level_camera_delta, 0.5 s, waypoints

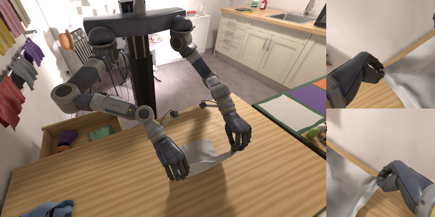R 54 521 242, 32 88 -36, 45 -47 -76, 0, tips 16 43 122, 21 56 125, 4 54 124, -13 52 122, -28 53 109. L 268 525 340, 7 88 -47, -28 47 84, 0, tips 14 -43 123, 21 -55 125, 4 -54 124, -13 -50 122, -28 -52 110. Base. Camera 1449, -2 67 74, 100 3 0

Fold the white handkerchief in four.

R511519478500500500501t500505498i499495499m500500500r500500500l500500500 L510519478500500500500t502494498i499505498m500501500r500500500l500500500 B500500500
